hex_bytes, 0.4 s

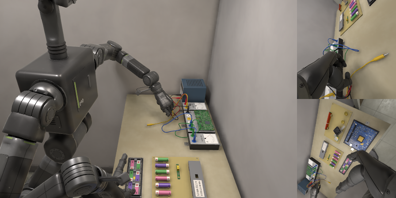R -60 584 501, 34 29 90, 17 92 -36, 96, tips 15 -12 123, 21 106 124, 4 106 125, -13 107 122, -28 104 102. L 108 775 1104, 29 94 17, -45 -3 89, 9, tips 17 -30 107, 18 -64 108, 7 -43 74, -10 -40 66, -21 -39 59. Base. Camera 835, 0 52 85, 100 -1 0

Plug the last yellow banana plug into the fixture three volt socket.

800800800800800800000800800800800800800800800800800800800800800800AB087582E83FD3A9ADE84800800800800800800800800800800800800800800800800800800
